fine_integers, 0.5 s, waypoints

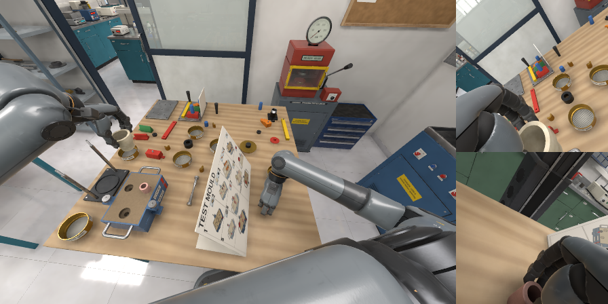R 327 -248 895, 0 1 -100, -73 69 0, 27, tips 17 24 124, 25 67 124, 6 69 124, -13 40 66. L 543 214 1213, 1 0 -100, -97 26 -1, 50, tips 16 -12 124, 26 -78 125, 6 -79 125, -14 -43 56. Base. Head -14 49. Camera 126 -19 1532, 64 -16 -75, -25 -97 0
32695,-24838,89496,-12455,28812,103,2742,1663,2430,12362,2539,6749,12449,560,6895,12428,-1312,4036,6633,54325,21446,121337,-19060,24891,-74,4985,1623,-1240,12384,2639,-7819,12484,560,-7931,12532,-1360,-4320,5616,0,0,0,-2505,8510

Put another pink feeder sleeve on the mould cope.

32729,-24826,93971,-12455,28811,106,1150,1771,3507,12152,2532,6489,12383,560,6437,12324,-1318,4041,6084,54318,21445,121368,-19059,24890,-73,3506,1803,-2663,12241,2640,-7219,12357,460,-7221,12411,-1351,-4329,5618,0,0,0,-2476,8500
